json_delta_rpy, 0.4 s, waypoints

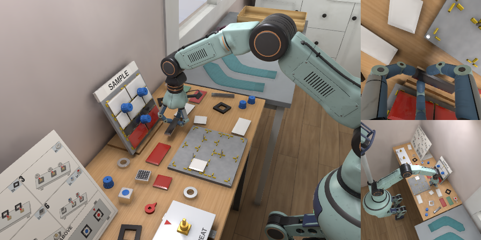R 583 -90 31, 0 0 -100, -4 100 0, 25, tips 0 -20 131, 18 10 131, -18 10 132. Base. Camera 213 735 732, 31 -73 -61, -92 -39 -1

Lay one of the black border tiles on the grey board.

{"arm": {"position": {"x": -141.4, "y": 77.3, "z": 19.6}, "rotation": {"roll": 0.4, "pitch": 0.1, "yaw": -1.4}, "grip": 0.08, "thumb": {"thumb_x": 0.0, "thumb_y": 2.8, "thumb_z": -1.2}, "index": {"index_x": -6.4, "index_y": -3.1, "index_z": -2.9}, "middle": {"middle_x": 7.1, "middle_y": -3.2, "middle_z": -3.6}}}
